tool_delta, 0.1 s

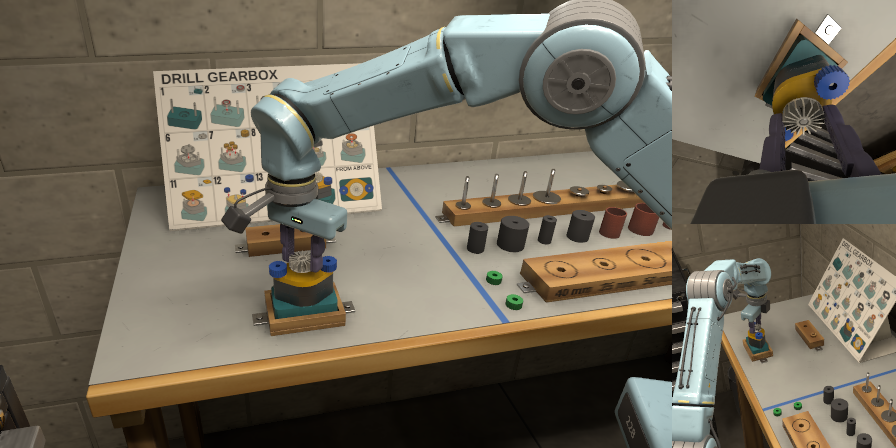R -58 402 611, -3 100 -4, 85 0 -53, 37. Base. Camera 506, 1 50 87, 100 -1 0

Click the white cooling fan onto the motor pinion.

R499499501500500500510 B500500500
